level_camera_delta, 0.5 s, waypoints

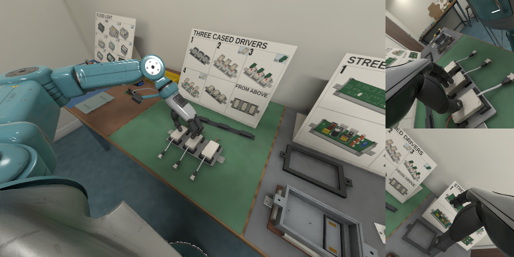R 315 77 191, 0 100 0, 56 0 83, 96, tips 15 -12 123, 21 106 124, 4 106 125. L -21 361 314, 7 100 -4, -83 8 55, 43, tips 15 -19 124, 21 -76 125, 4 -76 125. Base. Camera 410, 0 74 67, 100 0 0

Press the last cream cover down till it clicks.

R500500501500500500500 L491477499498500498503t500503501i500500500m500500500 B500500500
